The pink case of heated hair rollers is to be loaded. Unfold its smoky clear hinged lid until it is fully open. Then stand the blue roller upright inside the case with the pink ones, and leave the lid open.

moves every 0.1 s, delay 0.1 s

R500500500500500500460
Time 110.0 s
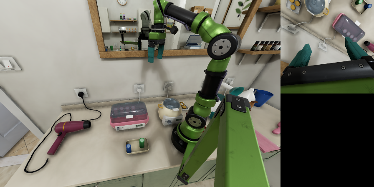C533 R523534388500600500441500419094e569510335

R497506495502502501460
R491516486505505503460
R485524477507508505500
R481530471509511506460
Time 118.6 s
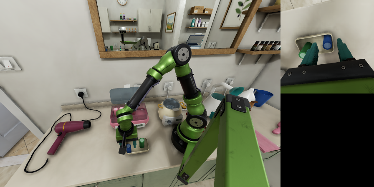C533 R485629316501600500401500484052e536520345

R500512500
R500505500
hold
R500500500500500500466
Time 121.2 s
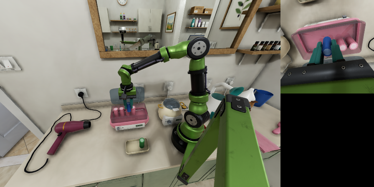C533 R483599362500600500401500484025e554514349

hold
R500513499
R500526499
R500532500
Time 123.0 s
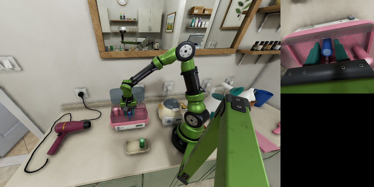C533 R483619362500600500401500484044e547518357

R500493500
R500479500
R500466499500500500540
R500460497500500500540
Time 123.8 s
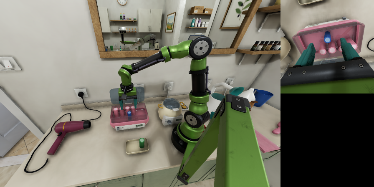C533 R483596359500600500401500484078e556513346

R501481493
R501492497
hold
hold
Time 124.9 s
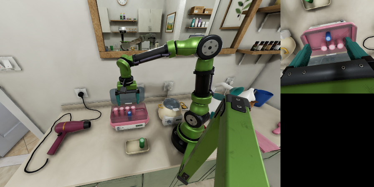C533 R484587356500600500401500484094e559512342

done
